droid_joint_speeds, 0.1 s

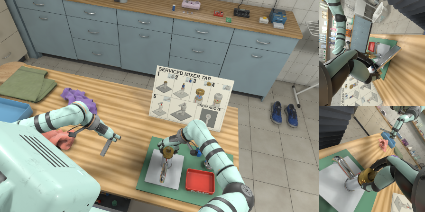R joints 48 47 -48 82 122 -83 -42, 471 -172 140, 0 0 -100, -9 100 0, 42, tips 13 12 104, 18 65 105, 3 66 105. L joints 44 46 -44 112 94 -71 -33, 433 70 211, 41 -10 -91, 24 97 0, 19, tips 12 -22 104, 17 -53 106, 3 -54 105. Torso joints 355. Base. Camera -51 -203 1001, 67 11 -74, 23 -97 6

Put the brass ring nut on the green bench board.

[0.51, -0.47, -0.27, -0.94, 0.89, -1.57, -1.12, 0.67, 0.000, 0.000, 0.000, 0.000, 0.000, 0.000, 0.000, 0.000, 0.000, 0.00, 0.00, 0.00, 0.00, 0.00, 0.00, -0.01, 0.94, 0.000, 0.000, 0.000, 0.000, 0.000, 0.000, 0.000, 0.000, 0.000, 0.000, 0.000, 0.000, 0.00]
